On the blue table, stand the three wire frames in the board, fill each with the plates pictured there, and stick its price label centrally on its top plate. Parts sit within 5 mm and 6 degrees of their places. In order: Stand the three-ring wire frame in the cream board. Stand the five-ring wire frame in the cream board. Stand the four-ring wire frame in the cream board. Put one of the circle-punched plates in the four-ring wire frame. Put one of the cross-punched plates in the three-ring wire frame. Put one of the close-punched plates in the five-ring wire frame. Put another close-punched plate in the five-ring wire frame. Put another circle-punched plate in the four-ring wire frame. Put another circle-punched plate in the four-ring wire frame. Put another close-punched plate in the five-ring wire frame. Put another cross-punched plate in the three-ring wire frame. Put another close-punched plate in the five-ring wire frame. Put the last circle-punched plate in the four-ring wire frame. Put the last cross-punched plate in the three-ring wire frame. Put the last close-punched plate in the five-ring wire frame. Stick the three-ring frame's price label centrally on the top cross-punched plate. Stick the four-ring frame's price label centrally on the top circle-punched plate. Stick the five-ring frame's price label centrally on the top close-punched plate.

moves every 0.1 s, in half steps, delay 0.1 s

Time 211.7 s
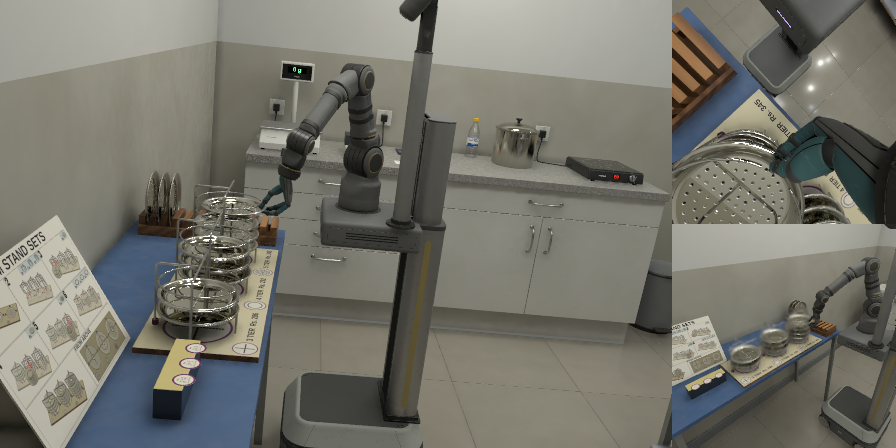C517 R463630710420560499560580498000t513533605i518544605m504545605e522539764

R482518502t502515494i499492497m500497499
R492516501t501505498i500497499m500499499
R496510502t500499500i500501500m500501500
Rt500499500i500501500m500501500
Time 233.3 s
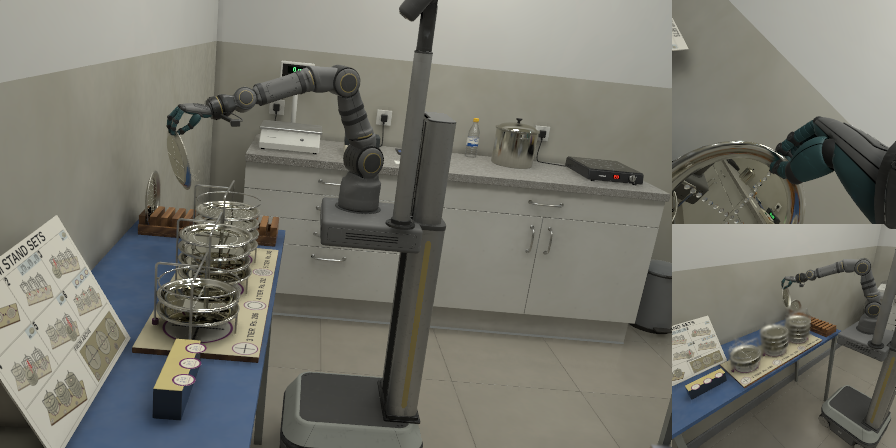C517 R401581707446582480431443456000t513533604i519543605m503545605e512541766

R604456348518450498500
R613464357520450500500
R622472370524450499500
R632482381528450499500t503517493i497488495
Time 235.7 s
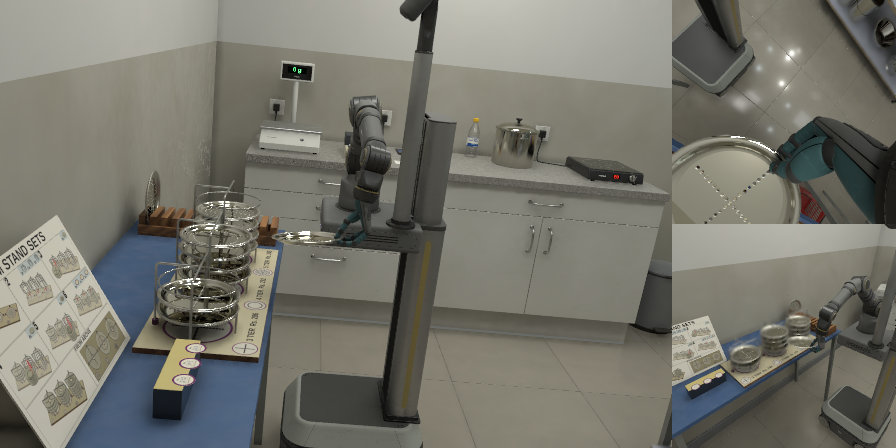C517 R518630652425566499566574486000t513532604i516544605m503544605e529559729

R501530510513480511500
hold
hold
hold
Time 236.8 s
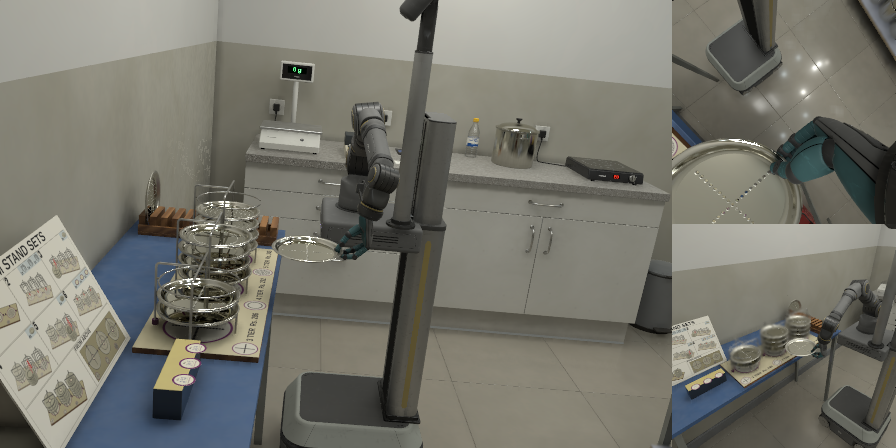C517 R518637654421560494560580504000t512532604i516544605m503544605e531562726

hold
B500503500
B501512500
B502527500
R498500498 B504541500
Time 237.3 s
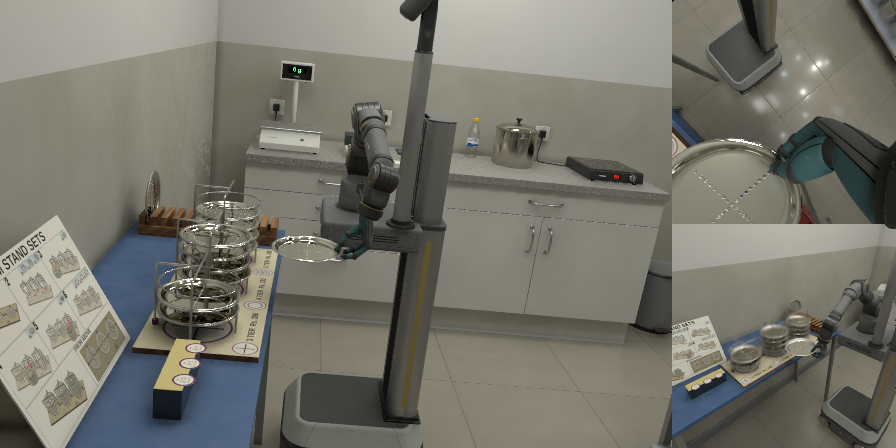C517 R518637653420560494560580504000t512532604i516544605m503544605e531562724

B504553499
B505561499
B505566499
B506566500
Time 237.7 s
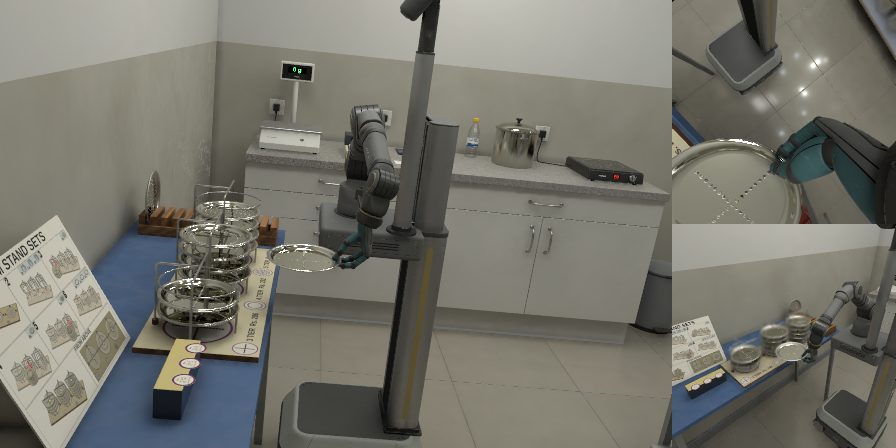C517 R516637633421560494560580504000t512532604i516544605m503544605e529562705

B505563500
B505557500
B504547499
B503534499
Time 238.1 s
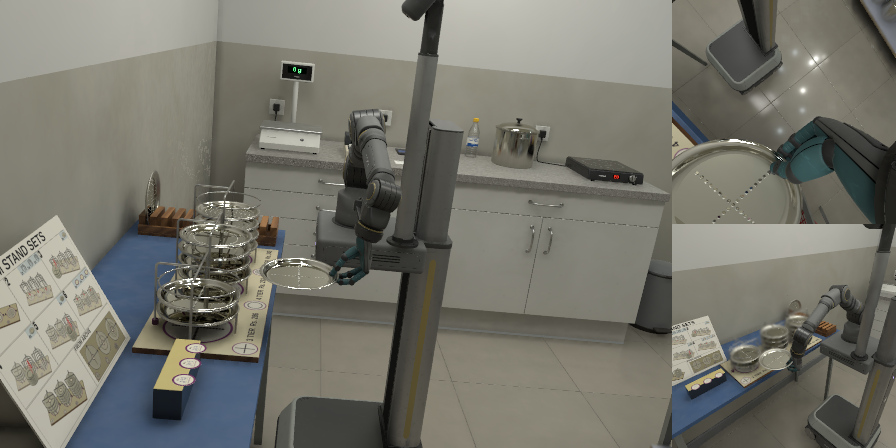C517 R515637608421560494560580504000t512532604i516544605m503544605e528562680

Rt500517493m500496498 B501519500
hold
hold
hold
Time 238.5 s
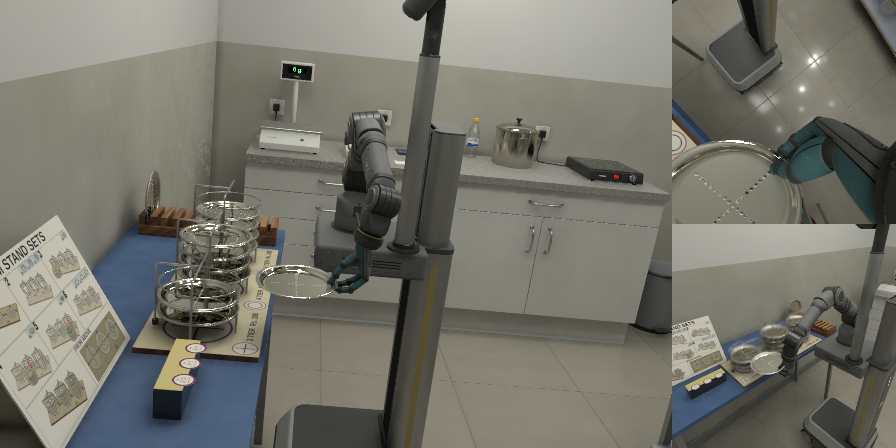C517 R514637598421560495560580504000t512532604i516544605m503544605e527561671

hold
hold
hold
hold
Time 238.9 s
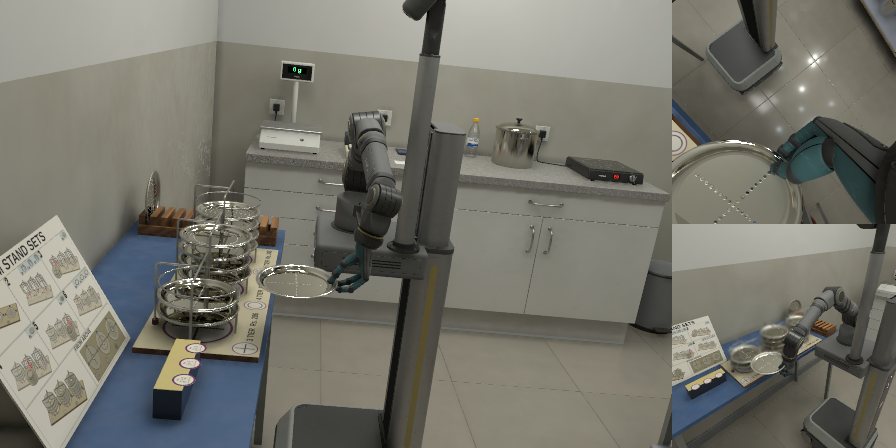C517 R514637599420560494560580504000t511532604i516544605m503544605e527562671

R486500498496502500500
R469502495492506501500
R447502496
R429500498494504501500
R403498501
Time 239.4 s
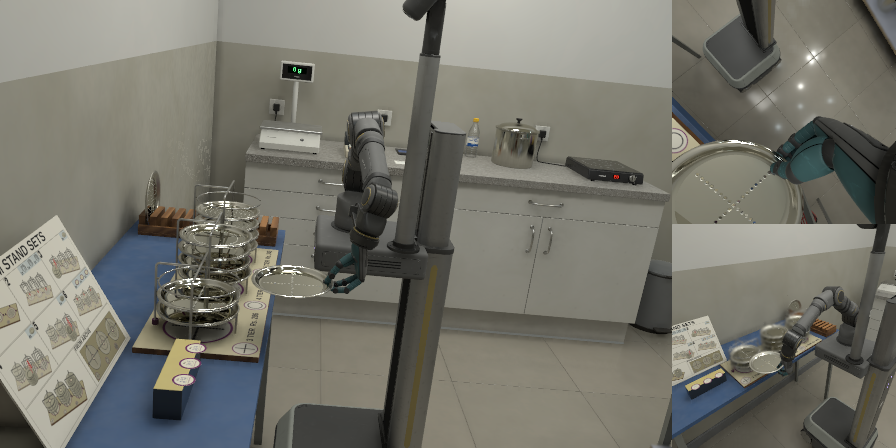C517 R510637598420560495560580500000t511532604i516544605m503544605e526562671

R379498500
R359498500
R351500501
R357498502
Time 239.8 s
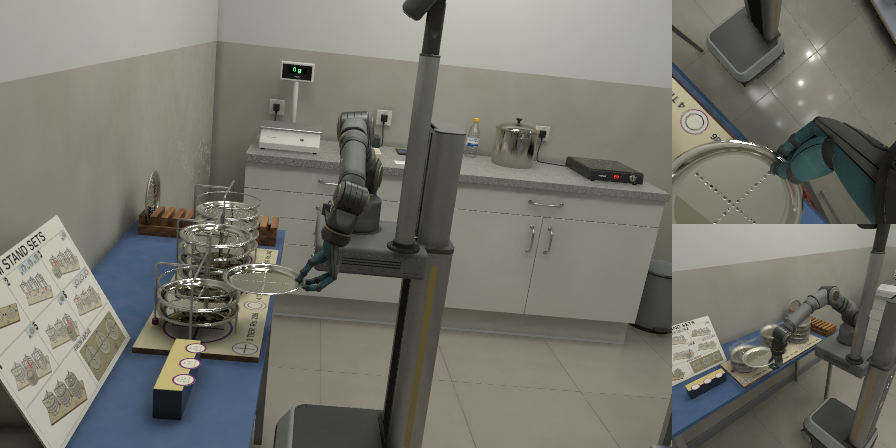C517 R493637598420560494560580499000t511532604i516544605m503544605e519563672

R369498503
R392498502
R412502502
R436506501
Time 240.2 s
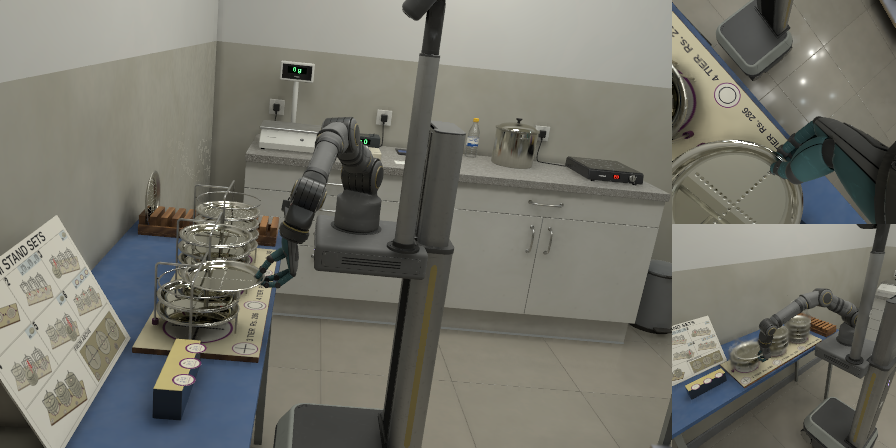C517 R472637598420560495560580499000t511532604i516544605m503544605e510568671

R454512501
R472516501
R484520502t500514495i500491497m501498499
R492514501t500505499i500497499m500499500
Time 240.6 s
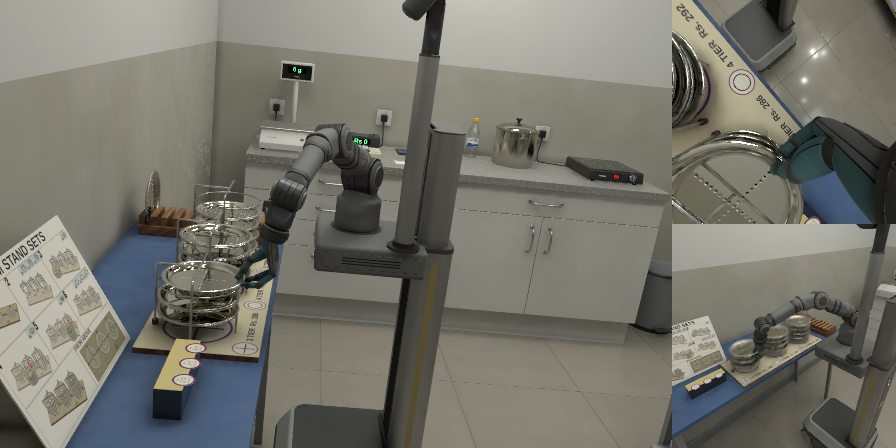C517 R463639597420560494560580499000t511532604i516544605m503544605e506572670

R496510502t500499500i500501500m500501500
Rt500499500i500502500
Rt500499500i500502500m500502500
Rt500498500i500502500m500503500
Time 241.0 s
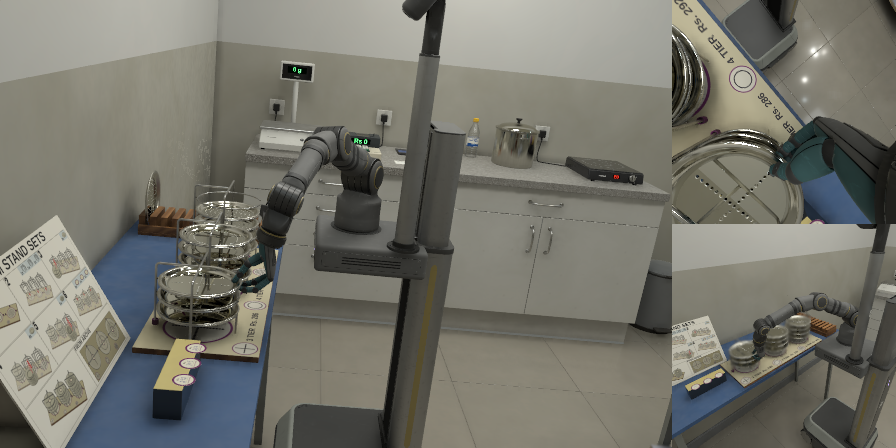C517 R462641597420560494560580499003t511530605i516545606m503546605e506573670

Rt500495500i500506500m500506500
Rt501495499i500507500m500506500
Rt501497500i501505500
Rt501499500
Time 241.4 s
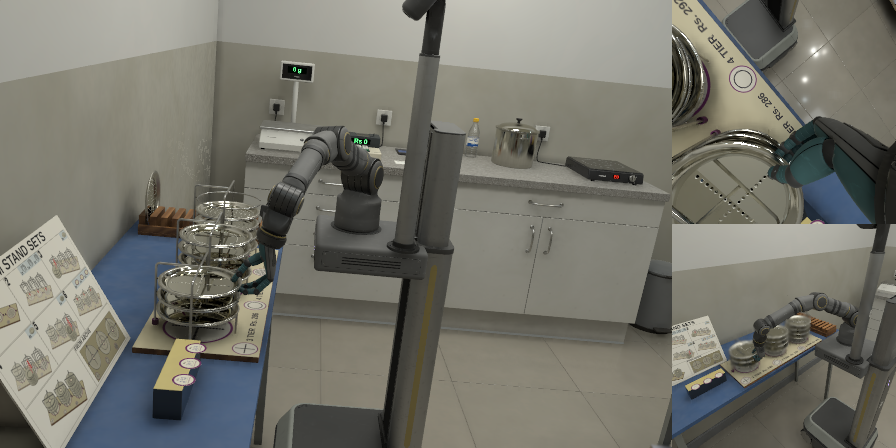C517 R462641597420560494560580499012t511526605i516550605m503551605e506573670

R506494501
R518486502
R542476501
R565468503
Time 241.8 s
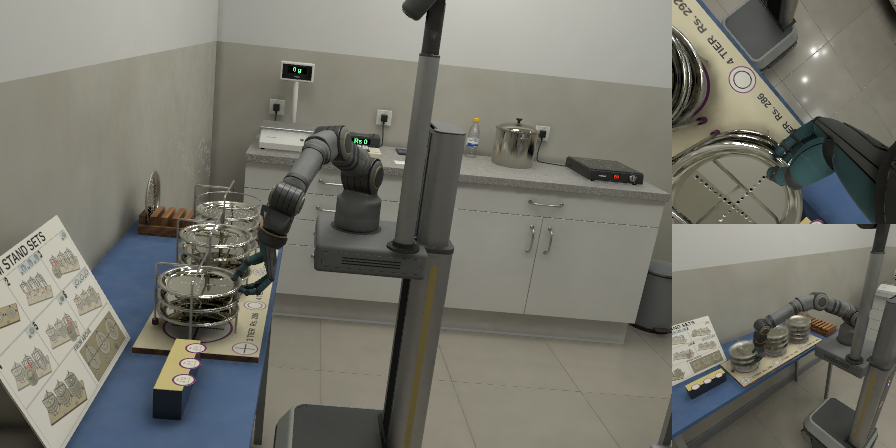C517 R463641597420560494560580499015t512525605i517553606m503553605e506572670

R567458508496506498500
R552448518490518499500
R521440528482532498500
R490436537475544497500
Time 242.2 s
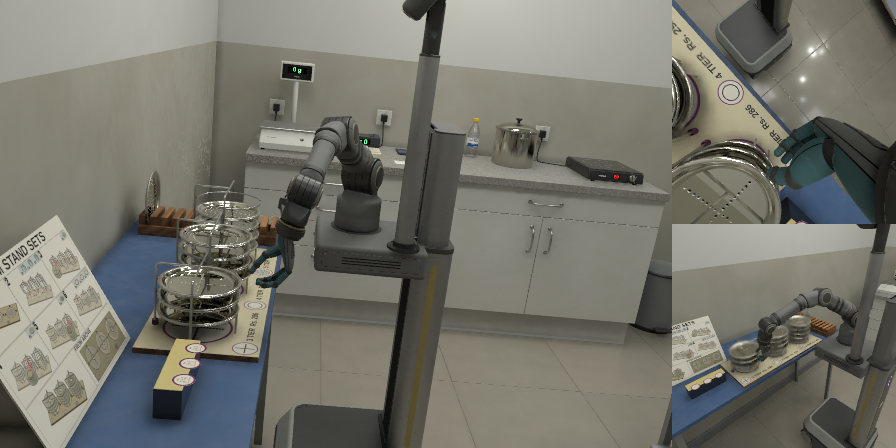C517 R472635598420560495560580496015t512525605i517553606m503553605e511565672

R457436545470556497500
R432438554464564498500
R410444562460572499500
R395450570456576499500
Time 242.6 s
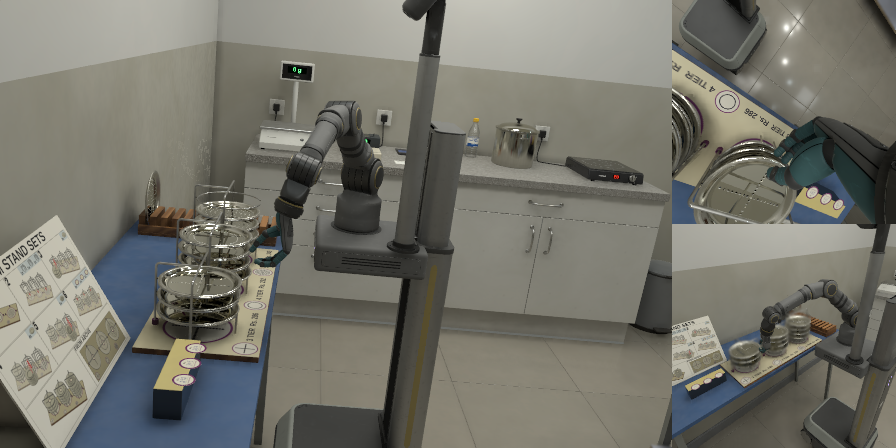C517 R469625605421561508556577468015t512525605i517553606m503553605e511557680

R378456578454580499500
R367460586452582499500
R360466594448582500500
R357470603446582500500
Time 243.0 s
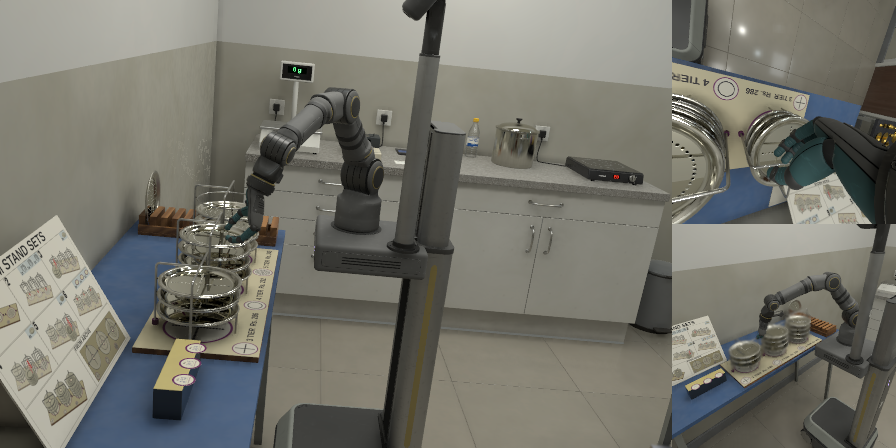C517 R451618617429565525533563430015t512525605i517553606m503553605e509550689

R354474611444582502500
R354478617442582503500
R355480623440580505500
R358484629438578507500
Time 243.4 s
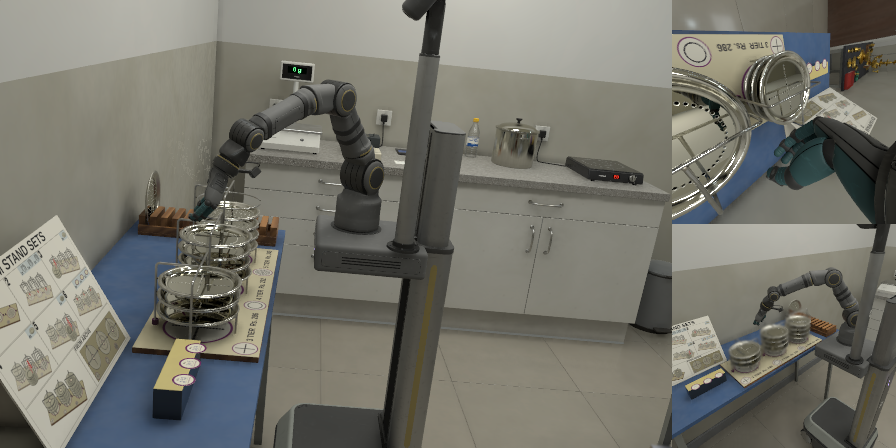C517 R428614634442575533495537407015t512525605i517553606m503553605e506547697

R362484636439576511500
R367486640439574513500
R375486643440570517500
R381488644440566519500
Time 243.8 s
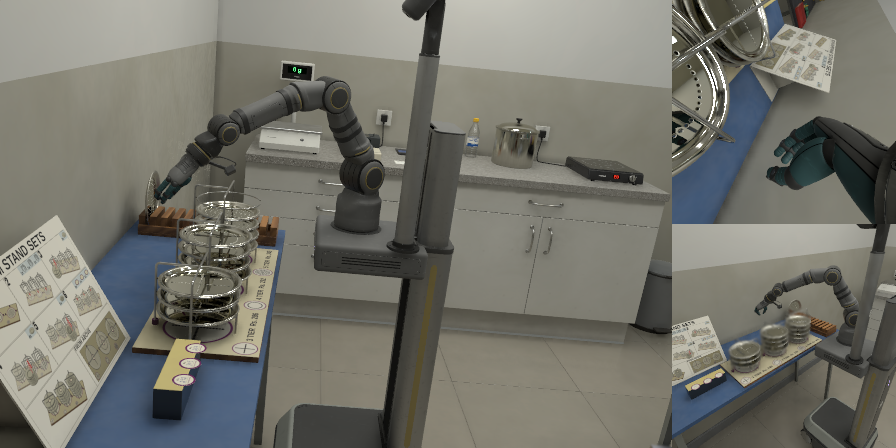C517 R406612654453583529454504411015t512525605i517553606m503553605e503546703

R390488645440564523500
R398490644442560525500
R407490643445558528500
R417490640447554530500
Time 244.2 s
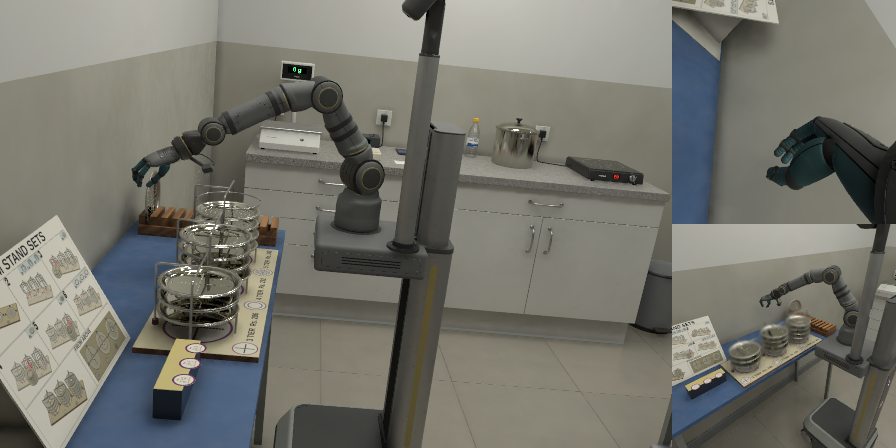C517 R388610677452586517427472438015t512525605i517553606m503553605e498547708

R428490633449548530500e463516548
R437490624451542530500
R448490611455536529500
R459490597459530527500
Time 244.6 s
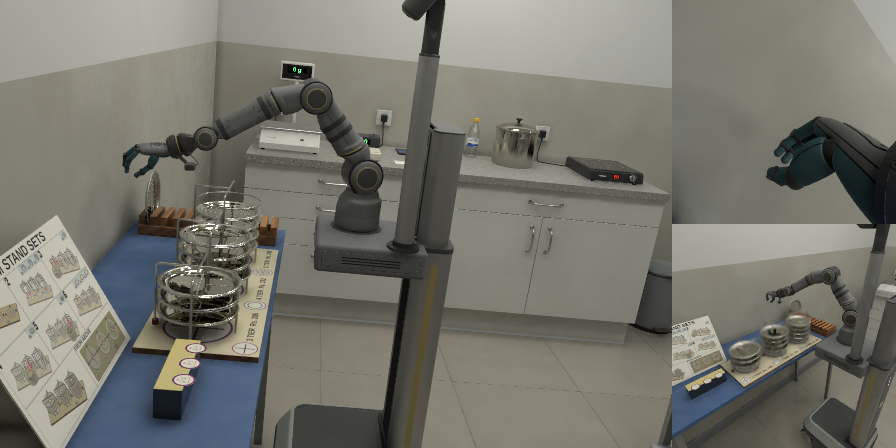C517 R375608698442581508421446471015t512525605i517553606m503553605e492550715

R471492578466522522500
R478494559474514517500
R488498536483508512500
R494498519
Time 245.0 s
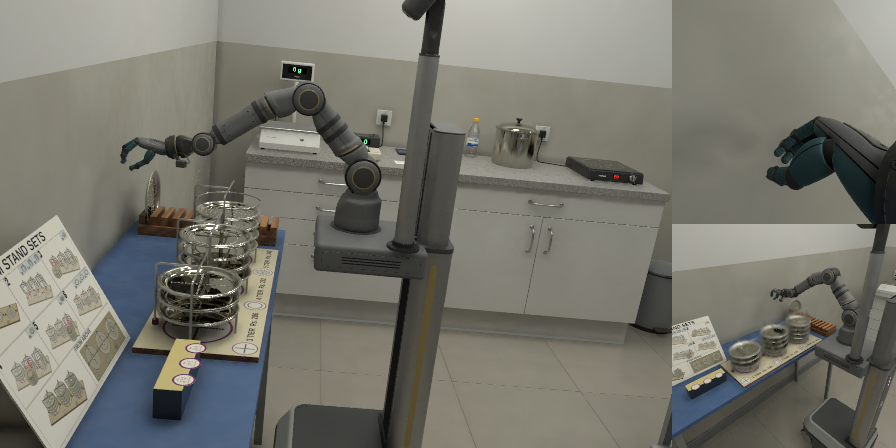C517 R369607711433574501426433495015t512525605i517553606m503553605e488552722

hold
hold
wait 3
R500502500
hold
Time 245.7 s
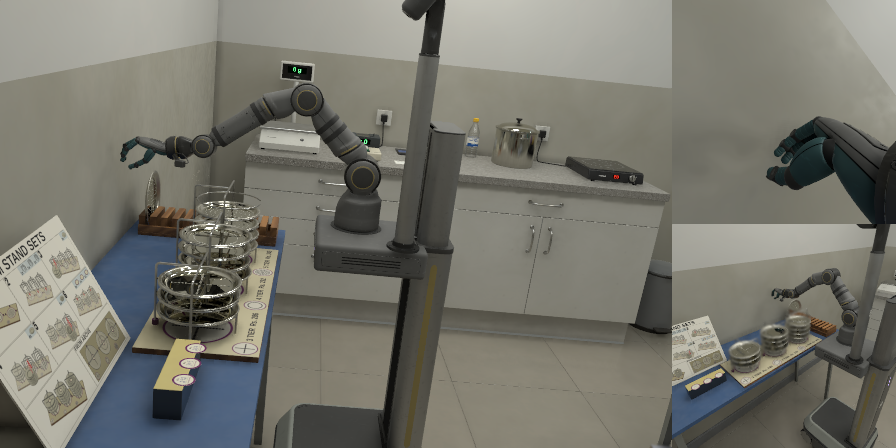C517 R368607713430572499428430499015t512525605i517553606m503553605e487553723

hold
R500500500
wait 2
B499499500
B497492500
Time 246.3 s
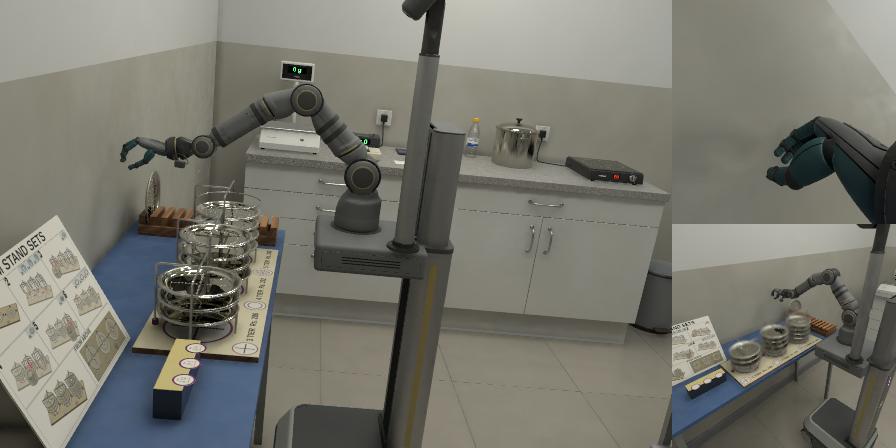C517 R368607713431572499428431499015t512525605i517553606m503553605e487553723

B492480500
B487466499
B481454499
B478445499
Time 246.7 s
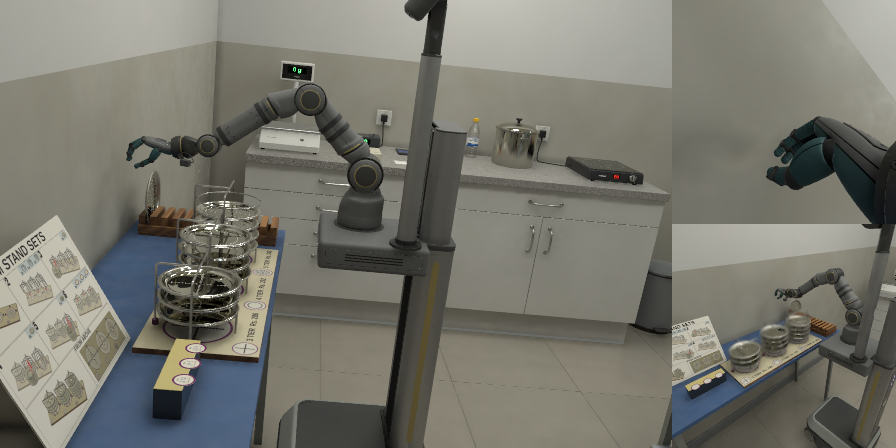C517 R371607722431572499428431499015t512525605i517553606m503553605e490553730

B476440499
B475438499
B475438499
B477442499
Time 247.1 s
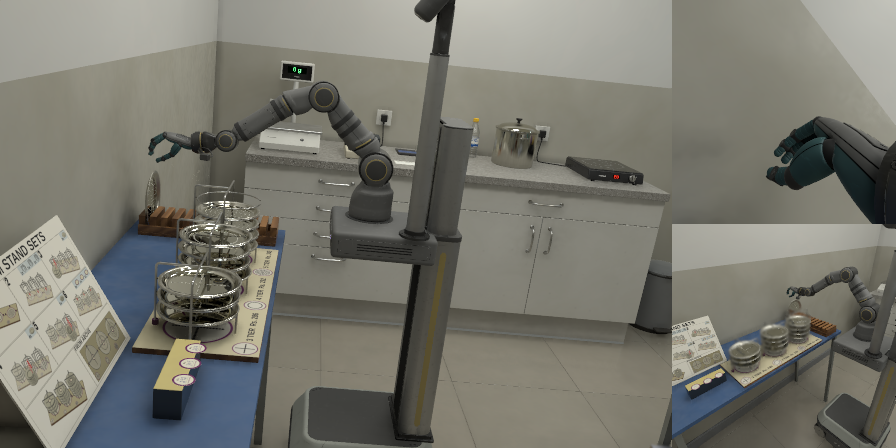C517 R381607747431572499428431499015t512525605i517553606m503553605e499553753

B480449500
B484459500
B488471500
B494485499
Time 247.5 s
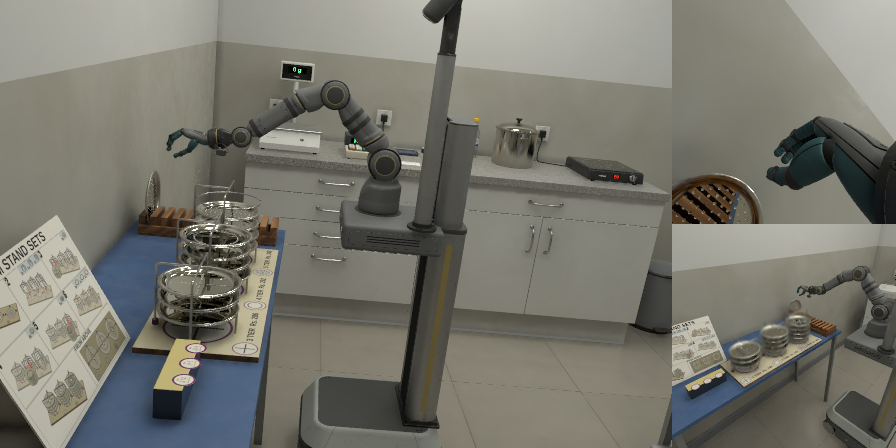C517 R388607767430572499428430499015t512525605i517553606m503553605e507553774

hold
hold
hold
hold
